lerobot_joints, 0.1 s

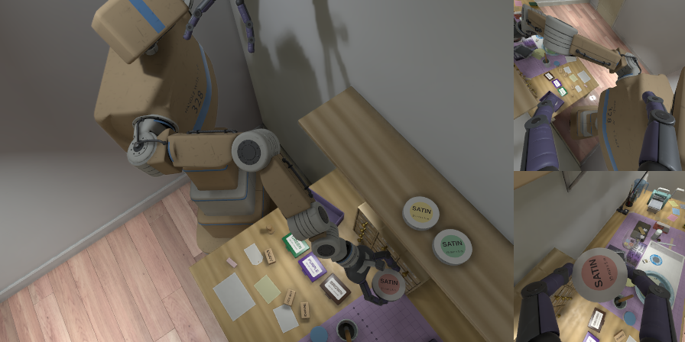R joints 106 2 124 70 31 -12 -52, 613 -570 462, 66 -33 -67, -44 -90 0, 70, tips 0 -46 146, 0 40 146. L joints 146 5 -90 67 -36 75 -137, 237 -87 860, -30 -64 -71, -94 6 34, 126, tips 0 75 146, 0 -74 147. Torso joints 723. Camera 446 -732 1518, -16 42 -89, 99 3 -16
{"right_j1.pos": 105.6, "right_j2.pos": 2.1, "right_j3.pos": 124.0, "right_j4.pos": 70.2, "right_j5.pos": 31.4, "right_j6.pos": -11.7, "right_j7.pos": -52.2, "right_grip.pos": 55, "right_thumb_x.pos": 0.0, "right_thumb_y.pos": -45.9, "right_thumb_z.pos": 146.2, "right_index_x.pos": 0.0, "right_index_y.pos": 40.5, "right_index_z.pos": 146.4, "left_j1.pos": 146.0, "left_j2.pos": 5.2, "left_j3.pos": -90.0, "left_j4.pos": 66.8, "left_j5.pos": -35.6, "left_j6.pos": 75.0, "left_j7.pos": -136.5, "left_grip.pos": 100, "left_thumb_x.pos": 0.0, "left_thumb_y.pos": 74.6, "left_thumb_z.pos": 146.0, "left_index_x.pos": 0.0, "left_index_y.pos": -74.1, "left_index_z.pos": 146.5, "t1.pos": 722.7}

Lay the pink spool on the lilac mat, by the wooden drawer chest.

{"right_j1.pos": 104.0, "right_j2.pos": 0.6, "right_j3.pos": 119.2, "right_j4.pos": 69.6, "right_j5.pos": 34.4, "right_j6.pos": -12.9, "right_j7.pos": -48.6, "right_grip.pos": 43, "right_thumb_x.pos": 0.0, "right_thumb_y.pos": -42.3, "right_thumb_z.pos": 146.2, "right_index_x.pos": 0.0, "right_index_y.pos": 36.1, "right_index_z.pos": 146.4, "left_j1.pos": 146.7, "left_j2.pos": 5.2, "left_j3.pos": -91.6, "left_j4.pos": 66.3, "left_j5.pos": -31.9, "left_j6.pos": 76.2, "left_j7.pos": -133.8, "left_grip.pos": 100, "left_thumb_x.pos": 0.0, "left_thumb_y.pos": 74.6, "left_thumb_z.pos": 146.0, "left_index_x.pos": 0.0, "left_index_y.pos": -74.1, "left_index_z.pos": 146.5, "t1.pos": 706.5}
